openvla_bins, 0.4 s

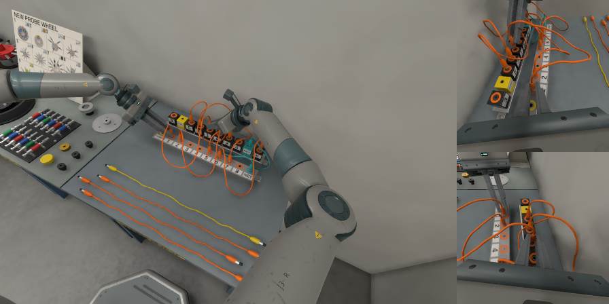R -67 -108 814, -59 4 81, 64 -58 50, 13. L -240 -83 823, 65 55 52, -17 77 -61, 13. Base. Camera 682, 8 -61 -79

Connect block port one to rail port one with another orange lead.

128 129 129 128 128 128 0 128 128 128 128 129 128 0 128 128 128
